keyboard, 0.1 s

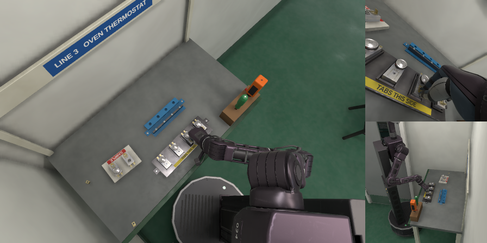R 107 956 237, -1 100 3, -58 -2 82, 0, tips 12 34 105, 14 43 105, 5 37 58, -8 34 52, -17 34 47. Base. Camera 1824, 6 95 32, 100 -6 0

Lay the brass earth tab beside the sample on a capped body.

-
